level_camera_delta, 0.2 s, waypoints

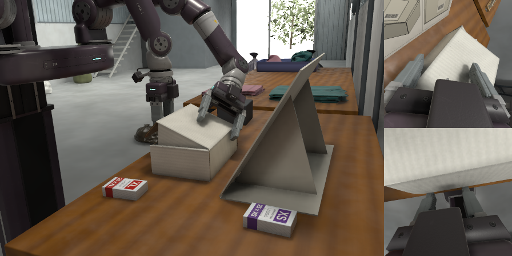R -91 246 941, 0 100 0, -39 0 -92, 54. L 60 235 858, -30 57 -76, -83 -55 -9, 94. Base. Camera 330, -1 27 96, 100 4 0

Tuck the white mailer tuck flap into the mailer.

R510490496500501499500 L502499497504492509499
